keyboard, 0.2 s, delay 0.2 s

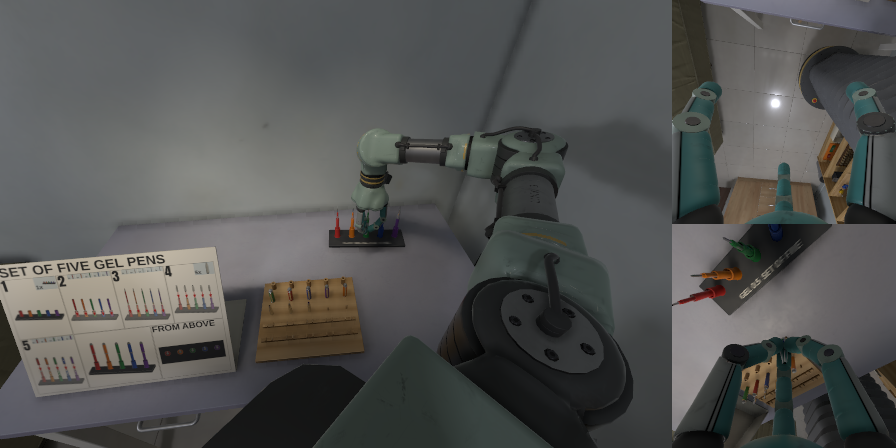R 87 508 547, -1 100 -1, 40 0 -91, 3, tips 0 -9 146, 8 4 146, -9 5 146. L -427 299 -36, -1 100 0, 71 1 70, 142, tips 0 82 147, 71 -41 147, -71 -41 147. Base. Head -45 42. Camera 668, 0 67 74, 100 0 0

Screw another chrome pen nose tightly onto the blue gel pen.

R> d22 r9 w37 e2 x3
